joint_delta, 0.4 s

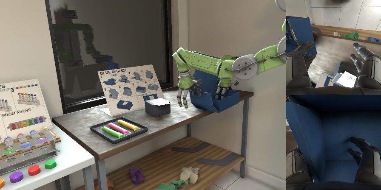R joints -1 4 50 35 35 -106 -59, 563 -182 17, 3 2 -100, -7 100 2, 85, tips 18 -50 146, 18 50 146, -18 50 146, -18 -50 147. L joints 10 -4 57 52 65 -128 -47, 540 194 105, 7 -32 -95, -2 95 -32, 102, tips 18 59 146, 18 -59 147, -18 -59 147, -18 59 147. Torso joints 717. Base. Camera -193 1085 426, 77 -59 -24, -62 -78 -7

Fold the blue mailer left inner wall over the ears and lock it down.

R485493481506455528503485t500500500i500494504m500499501r500500500 L488463508541495529492497t500497500i500503500m500503500r500498500 T499 B500500500
